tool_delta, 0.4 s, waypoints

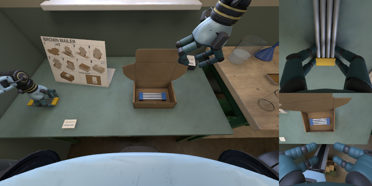R 175 238 273, -14 99 0, 99 14 -4, 33, tips 19 -25 109, 19 25 109, -19 25 109, -19 -25 110. L -562 565 301, 1 100 0, -1 0 100, 41, tips 18 29 130, 19 -28 130, -19 -31 131, -19 32 131. Base. Head 0 57. Camera 580, 0 84 54, 100 0 0

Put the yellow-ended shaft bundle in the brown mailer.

R500500500500500500501t500500500i500500500m500500499r500500500 L503499496500470500485t500475491i500540481m500544478r500455478 B500500500 E500500
